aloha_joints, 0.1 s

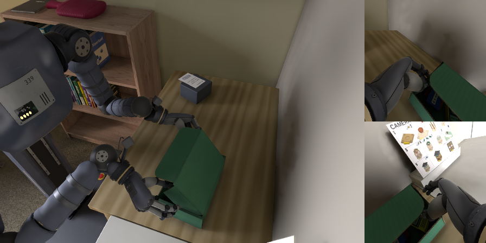R joints 37 15 -66 111 -21 -90 137, 555 11 898, 67 50 -55, 61 -80 1, 51, tips 14 14 124, 24 81 126, 7 80 126, -10 40 63, -21 39 56. L joints -2 13 -10 129 -19 -69 99, 531 233 898, 75 -36 -55, -43 -90 0, 1, tips 16 -38 125, 23 -55 126, 6 -52 125, -10 -43 55, -22 -42 51. Torso joints 661. Base. Camera 718 -240 1505, -32 63 -71, 89 45 -1
[-0.042, 0.228, -0.176, 2.254, -0.337, -1.198, 1.736, 0.01, 0.016, -0.038, 0.125, 0.023, -0.055, 0.126, 0.006, -0.052, 0.125, -0.010, -0.043, 0.055, -0.022, -0.042, 0.051, 0.640, 0.268, -1.154, 1.936, -0.362, -1.573, 2.396, 0.53, 0.014, 0.014, 0.124, 0.024, 0.081, 0.126, 0.007, 0.080, 0.126, -0.010, 0.040, 0.063, -0.021, 0.039, 0.056, 0.661, 0.000, 0.000, 0.000]

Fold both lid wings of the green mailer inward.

[-0.040, 0.232, -0.176, 2.249, -0.326, -1.198, 1.732, 0.00, 0.018, -0.053, 0.120, 0.021, -0.042, 0.121, 0.006, -0.049, 0.123, -0.010, -0.043, 0.055, -0.022, -0.042, 0.051, 0.641, 0.268, -1.154, 1.936, -0.362, -1.573, 2.396, 0.54, 0.014, 0.013, 0.124, 0.024, 0.081, 0.126, 0.007, 0.081, 0.126, -0.010, 0.040, 0.065, -0.022, 0.039, 0.059, 0.661, 0.000, 0.000, 0.000]
